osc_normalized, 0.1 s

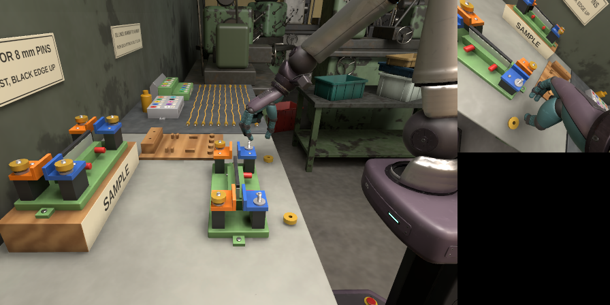R 392 -232 91, -1 0 -100, 99 10 -1, 36, tips 14 21 125, 24 72 125, 6 72 125, -10 40 66, -22 39 60. Base. Camera 502 531 408, -3 -90 -44, -100 2 1

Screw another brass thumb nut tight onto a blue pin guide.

[-0.040, -0.004, -0.037, -0.001, -0.003, 0.214, 0.25, 0.000, 0.000, 0.000, 0.000, 0.000, 0.000, 0.000, 0.000, 0.000, 0.000, 0.000, 0.000, 0.000, 0.000, 0.000, 0.000, 0.000, 0.000]
